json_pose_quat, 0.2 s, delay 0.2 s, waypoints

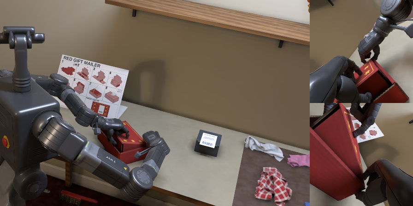R 568 -123 58, 44 31 -84, 19 88 43, 6, tips 14 32 124, 16 62 125, 6 43 72, -9 41 64, -21 39 58. L 439 -57 107, 36 -13 -92, -87 30 -38, 30, tips 16 -15 124, 15 -78 125, 6 -43 74, -10 -40 66, -22 -39 60. Base. Camera -494 -1154 1114, 63 61 -48, 74 -67 12
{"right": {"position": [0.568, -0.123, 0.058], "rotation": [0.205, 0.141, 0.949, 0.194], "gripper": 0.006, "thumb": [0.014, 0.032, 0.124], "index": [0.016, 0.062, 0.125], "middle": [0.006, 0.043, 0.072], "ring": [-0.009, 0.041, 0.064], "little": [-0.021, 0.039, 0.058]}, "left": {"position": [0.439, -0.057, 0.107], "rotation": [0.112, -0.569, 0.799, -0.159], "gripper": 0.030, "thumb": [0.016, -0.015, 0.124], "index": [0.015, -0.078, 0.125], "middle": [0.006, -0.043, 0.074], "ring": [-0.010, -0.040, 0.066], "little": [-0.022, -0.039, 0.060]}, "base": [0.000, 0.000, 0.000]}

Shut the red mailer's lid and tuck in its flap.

{"right": {"position": [0.566, -0.121, 0.057], "rotation": [0.205, 0.140, 0.949, 0.194], "gripper": 0.005, "thumb": [0.015, 0.033, 0.124], "middle": [0.006, 0.043, 0.073], "ring": [-0.010, 0.041, 0.063]}, "left": {"position": [0.440, -0.057, 0.104], "rotation": [0.115, -0.572, 0.797, -0.156], "gripper": 0.014, "thumb": [0.014, -0.023, 0.123], "index": [0.015, -0.076, 0.126], "little": [-0.021, -0.040, 0.060]}, "base": [0.000, 0.000, 0.001]}
